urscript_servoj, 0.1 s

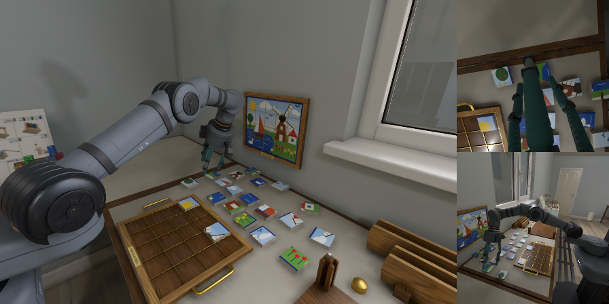R joints 10 -25 61 45 2 83 -136, 699 222 61, 0 42 -91, 88 43 19, 70. Torso joints 629. Base. Camera 218 -410 431, 63 68 -37, 73 -68 -1
servoj([0.1809, -0.4340, 1.0563, 0.7825, 0.0314, 1.4533, -2.3652])
rq_move(115)
set_torso([0.629])
set_base([0.000, 0.000, 0.0000])

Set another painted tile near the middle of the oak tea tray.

servoj([0.1088, -0.3457, 1.1338, 0.6569, 0.0196, 1.4949, -2.3826])
